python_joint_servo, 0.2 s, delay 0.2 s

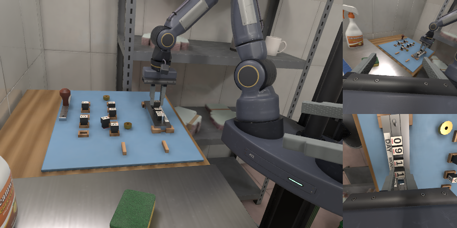R joints 80 8 43 120 -31 45 98, 281 -427 68, 0 0 -100, 91 -42 0, 23. L joints 15 14 2 117 68 69 56, 419 97 262, 22 -96 -18, -96 -25 15, 110. Torso joints 513. Base. Camera 813 219 416, -62 -66 -42, -76 64 12
right.servo_j([1.393, 0.146, 0.751, 2.101, -0.544, 0.785, 1.708])
right.gripper.move(0.023)
left.servo_j([0.256, 0.247, 0.028, 2.050, 1.179, 1.208, 0.986])
left.gripper.move(0.110)
torso.move(0.513)
base.move(0.000, 0.000, 0.000)

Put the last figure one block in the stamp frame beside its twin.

right.servo_j([1.366, 0.199, 0.720, 2.116, -0.619, 0.744, 1.769])
right.gripper.move(0.018)
